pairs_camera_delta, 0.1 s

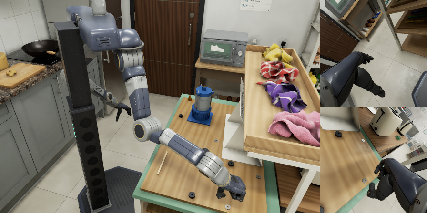R 265 347 904, -2 85 53, 98 -10 19, 18, tips 17 24 106, 17 70 107, 6 43 74, -10 40 66, -21 39 59. L -269 77 1726, -2 85 53, -72 36 -60, 96, tips 15 12 123, 21 -106 124, 4 -106 125, -13 -107 122, -28 -104 102. Base. Camera 1655, 2 -85 -53

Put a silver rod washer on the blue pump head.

R: position x=+1 y=+1 z=-1 rotation rx=+0.1 ry=+0.0 rz=+0.0 grip=+1 thumb thumb_x=+1 thumb_y=+1 thumb_z=-1 index index_x=+0 index_y=+0 index_z=+1 middle middle_x=+0 middle_y=+1 middle_z=-1 ring ring_x=+0 ring_y=+0 ring_z=+0 little little_x=+0 little_y=+0 little_z=+0 | L: position x=+0 y=+0 z=-1
